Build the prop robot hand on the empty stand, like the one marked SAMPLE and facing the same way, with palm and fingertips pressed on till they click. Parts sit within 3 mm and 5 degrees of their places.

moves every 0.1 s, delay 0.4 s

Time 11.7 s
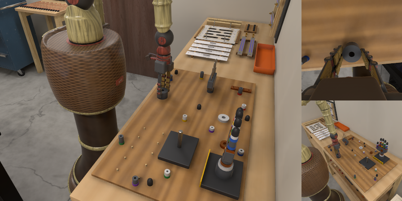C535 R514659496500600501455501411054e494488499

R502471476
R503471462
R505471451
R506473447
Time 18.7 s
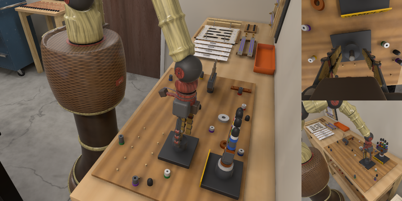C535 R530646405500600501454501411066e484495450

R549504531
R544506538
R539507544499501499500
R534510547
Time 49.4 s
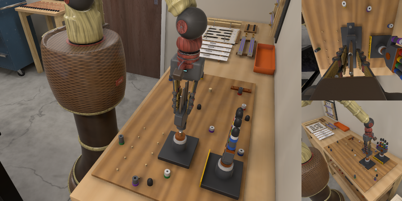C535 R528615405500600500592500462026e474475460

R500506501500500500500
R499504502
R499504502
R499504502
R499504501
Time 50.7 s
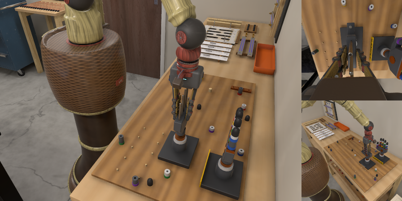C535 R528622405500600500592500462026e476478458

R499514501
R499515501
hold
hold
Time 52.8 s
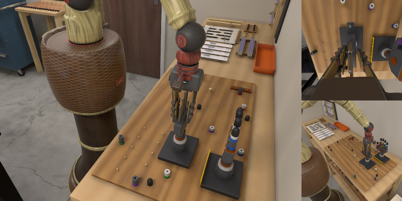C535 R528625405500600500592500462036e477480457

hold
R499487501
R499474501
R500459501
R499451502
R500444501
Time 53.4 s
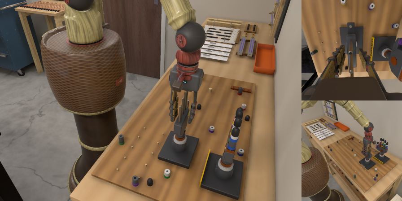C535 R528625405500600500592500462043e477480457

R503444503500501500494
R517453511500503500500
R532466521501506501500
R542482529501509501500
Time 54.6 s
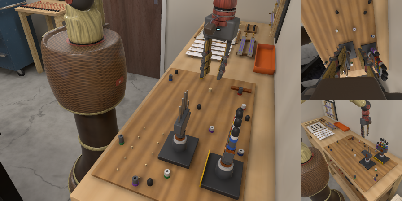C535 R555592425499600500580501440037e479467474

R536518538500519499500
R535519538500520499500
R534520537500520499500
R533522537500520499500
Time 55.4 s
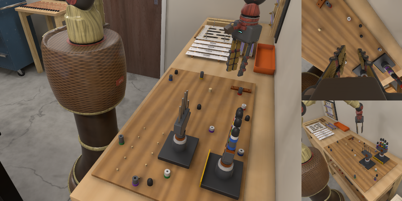C535 R586607457499600500539500408037e500481485

R529527537500519499500
R528529538500518499500
R527530538500518499500
R526531537500517499500
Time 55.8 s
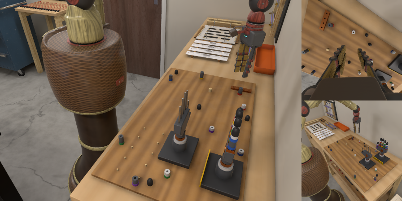C535 R599617473499600500513500401037e511491492

R525532536500515499500
R523535535501514498500
R522536533501513498500
R517536528500511499500
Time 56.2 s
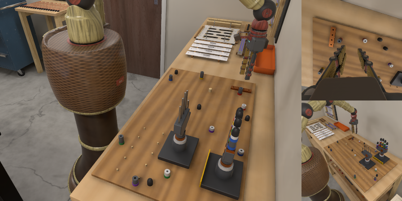C535 R612630490499600500486500401037e521505499

R513532523500508499500
R507525513500505499500
R502516506501503498500
R499507500
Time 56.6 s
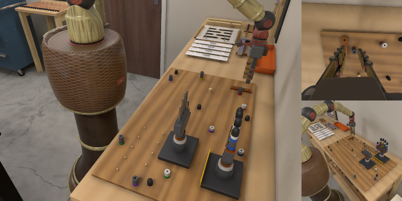C535 R622645504499600500467500405037e528522507

R498500499
R498498499500500500500
hold
hold
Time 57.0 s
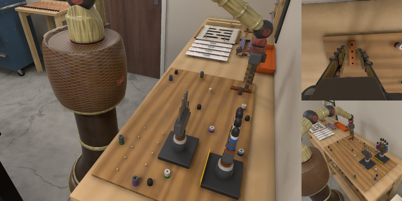C535 R625655510500600500461500408037e532535511

hold
hold
R497497499
R497496498
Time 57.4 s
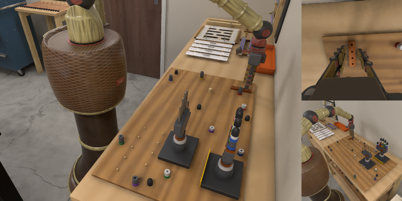C535 R625655510500600500460500408037e532536511

hold
hold
hold
R498507500
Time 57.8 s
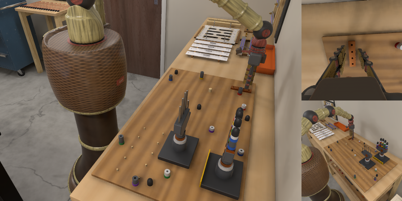C535 R625655509500600500461500408037e532535511

R498515500
R497518500
R499511500
R498504500
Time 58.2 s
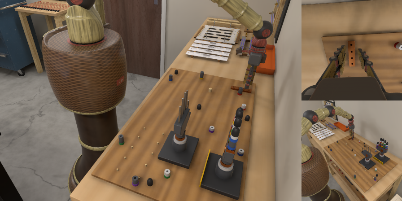C535 R625655509500600500461500408037e532535510

hold
hold
R497498499500500499482
hold
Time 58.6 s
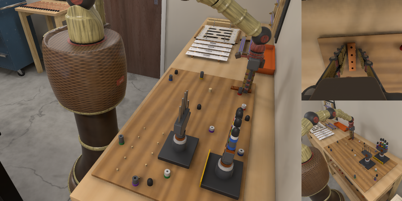C535 R625662509499600500461500408037e532541511

R498498499500500500500
hold
hold
hold
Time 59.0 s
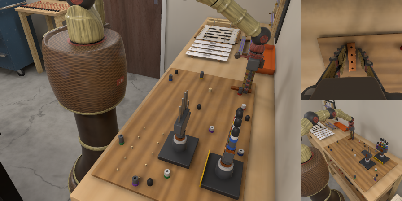C535 R625662509500600500461500408037e532541511

hold
hold
hold
hold
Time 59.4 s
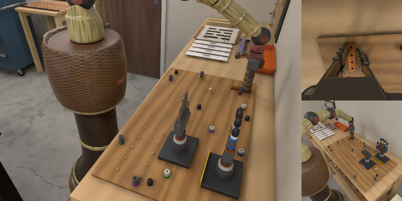C535 R625662509500600500461500408024e532541510

R498486500
R498474500
R498458498
R493452496
R488447489500502500500
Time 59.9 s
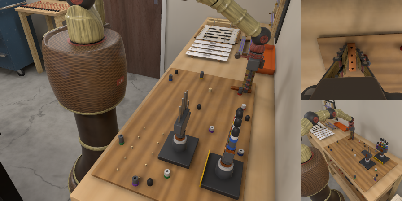C535 R625662509500600500461500408023e532541511

R482448483500505501500
R477452476500509501500
R472456471500511501500
R469461467500513501500
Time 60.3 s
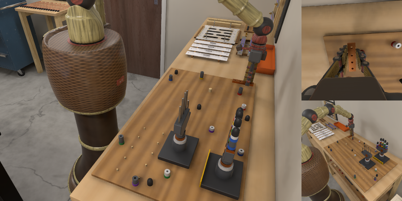C535 R624648508501600500461500408023e530528510

R467464466500514501500
R466467464500516501500
R465469463500517501500
R464471463500517501500
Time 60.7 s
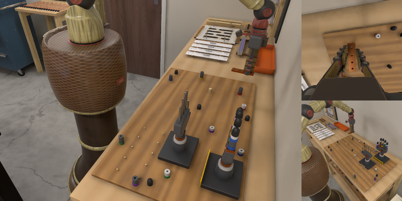C535 R616629500501600500451501413023e523508506

R463474462500518501500
R462475461500519501500
R462477460500520501500
R462479460500520501500
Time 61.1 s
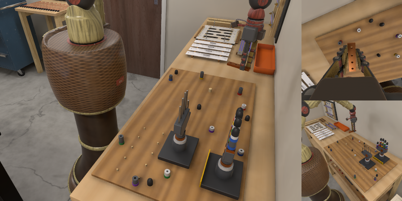C535 R603616485501600500434501425023e513492499

R462480460500520501500
R462481460500519501500
R462482460500519501500
R461484459500520501500
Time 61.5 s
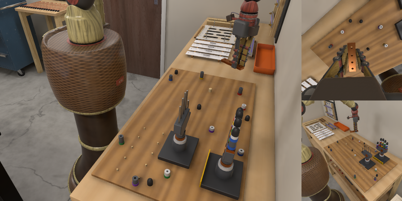C535 R589606470501600500417501445023e502480492

R461485459500520501500
R460486459500519501500
R460487458499519501500
R460489458499518501500
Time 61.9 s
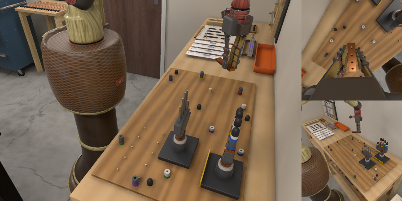C535 R574599454501600501405501469023e491472485

R460491458500517500500
R460494458500517500500
R460495457499516501500
R460497458499514501500
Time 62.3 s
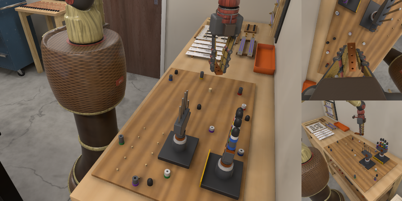C535 R558594437501600501400501497023e481467479

R461499460500513501500
R464500464500511500500
R469501469499508500500
R477501478499505501500
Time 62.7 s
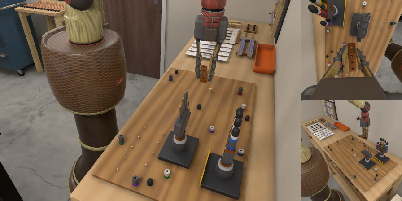C535 R543591419501600501402501521023e473465473

R485500487499503501500
R494499494
R498498499
hold
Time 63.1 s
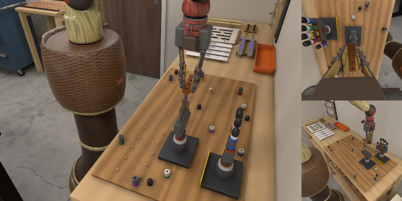C535 R529592403501600501407501536023e467465466

hold
hold
R500498502
R501499504
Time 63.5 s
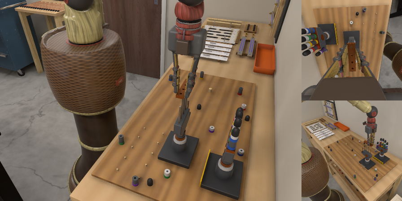C535 R525592399500600500408500538023e466465464

hold
hold
hold
hold
R499504502
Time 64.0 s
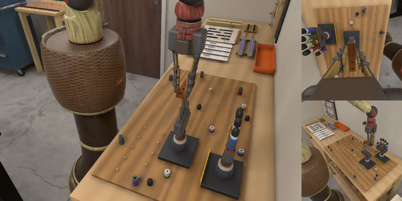C535 R525592400500600500408500538023e466465464

R499509502
R499510502
R500507501
R500505501
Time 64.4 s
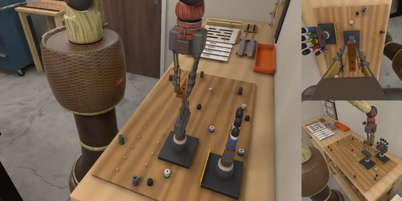C535 R525592400500600500408500538023e466465465

R499504502
R499503502
R499504502
hold
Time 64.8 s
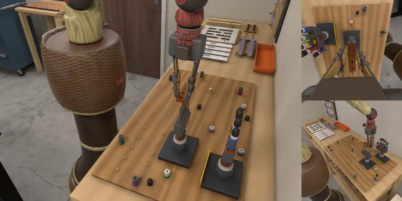C535 R525597400500600500408500538023e467467463

hold
hold
hold
R499501501
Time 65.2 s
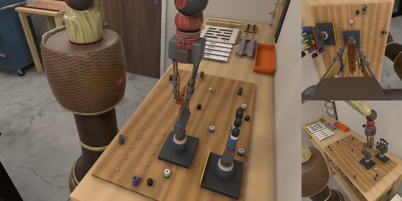C535 R525599400500600500408500538023e468468463

R499504501
R499506501
R500506501
R499506502
R499505502
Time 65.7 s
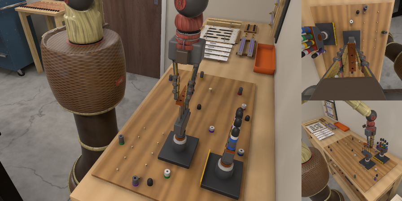C535 R525600400500600500408500538023e468468462

R499503502
hold
hold
hold
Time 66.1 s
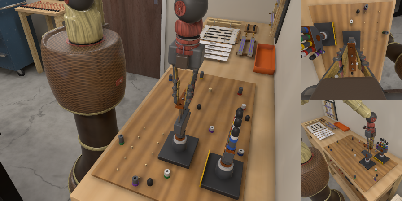C535 R525603400500600500408500538023e469470461

R499505501
R499514501
R499522501
R500525501
R500524502
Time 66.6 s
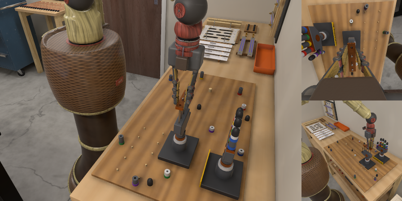C535 R525604400500600500408500538023e469470461

R499521502
R499514502
R499508502500500500510
R499503501
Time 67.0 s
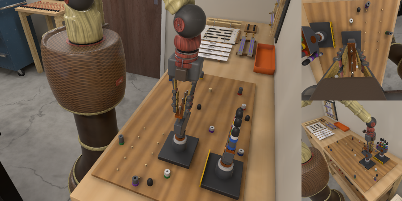C535 R526614400500600501408500538023e472474458

hold
hold
hold
hold
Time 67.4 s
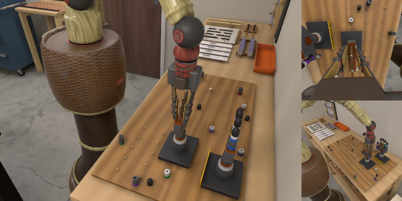C535 R525620400500600501408500538023e474478456

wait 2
R500487502
R500474502
R500458501
R497452499500501500500
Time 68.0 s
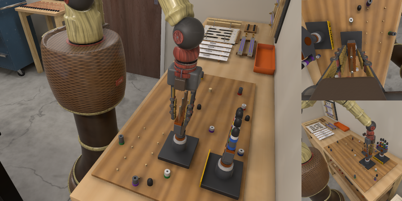C535 R525620400500600501408500538034e474478456

R493455484500503500500
R487468470500506500500
R480492460500510500500
R473513458500513500500
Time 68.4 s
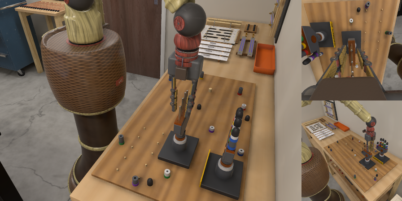C535 R525609400500600500408500538034e472474459

R468529464500515501500
R467535470500517500500
R466539478500517500500
R466541483499518500500
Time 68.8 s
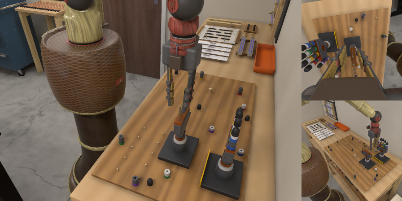C535 R520599388501600500412501548034e467470457

R468544486499518500500
R469546488499517500500
R470548491499516500500
R472547493499515501500
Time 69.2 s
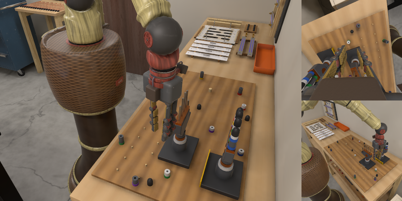C535 R507614375501600501426499567034e464479446

R477544496499512501500
R482539498499509500500
R488529501499506500500
R494518501
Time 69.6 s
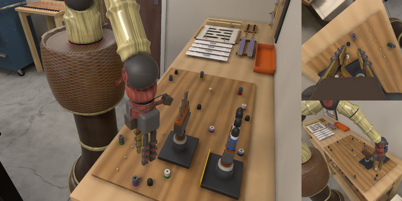C535 R495634369501600501444500583034e461489436

R498507501499501500500
hold
hold
R500506502499500500500
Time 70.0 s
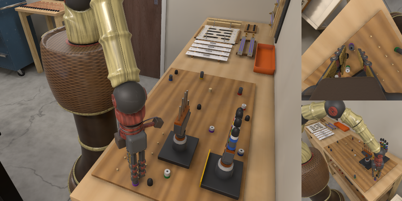C535 R488649368500600501454499589034e460499429

R500513502
R500519502
R500517500
R499514502
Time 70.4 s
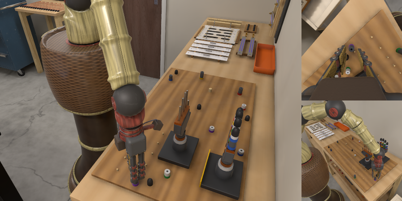C535 R488650368500600500455500589034e460501429

R499508501
hold
hold
hold
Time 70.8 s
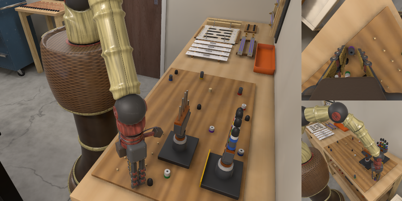C535 R488658368500600500455500589034e461506426

R500498502500500500481
hold
hold
hold
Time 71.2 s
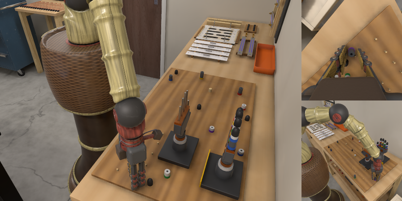C535 R488660368500600500455500589034e462508426

hold
hold
hold
hold
hold
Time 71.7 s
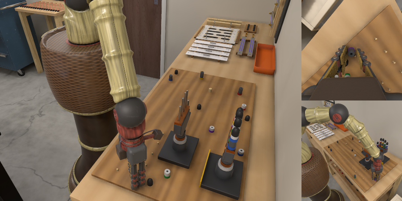C535 R488660368500600500455500589026e462508426

hold
R500487502
R500475505
R503462513500497500500
R505457523500493500500
R509454530500490500500
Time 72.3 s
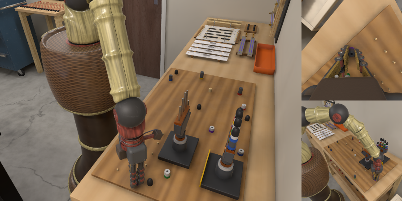C535 R488660368500600500455500589017e462508426

R511455535500488500500
R513457538501485500500
R514459539501483500500
R516462541501482500500
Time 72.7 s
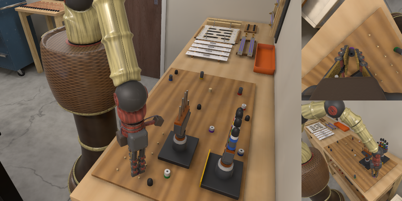C535 R489648372501600500451501587017e461496432

R518465543501482501500
R520468545501481501500
R523471546501480500500
R526475546501480500500
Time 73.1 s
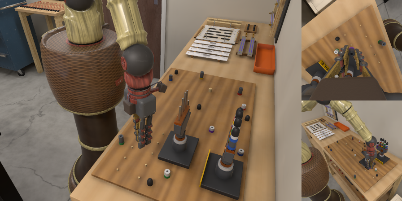C535 R494630387501600499434501575017e460481446

R529478545501481500500
R533482544501482500500
R537484542501482500500
R543487536501483500500
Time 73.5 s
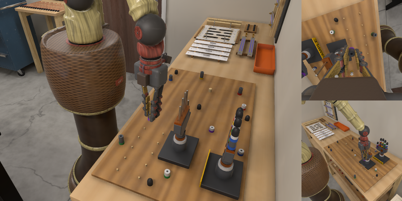C535 R502618405500600499417501556017e461469460

R546490527501485500500
R543494509501488500500
R535497491501491500500
R521499482501494499500
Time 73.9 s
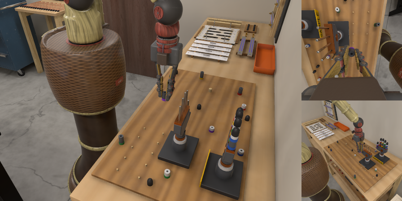C535 R515610422500600499405500532017e464464472

R508500483501496499500
R500499491
R498498497
hold
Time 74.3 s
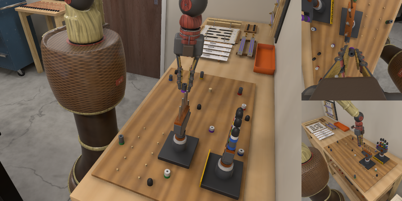C535 R532607428499600499401499515017e472466474

hold
R500499501
hold
R499499500
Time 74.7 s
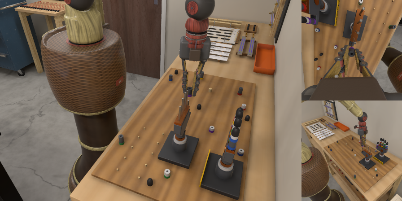C535 R534608423500600500401500511017e474468471

R499499500
hold
hold
R499503500
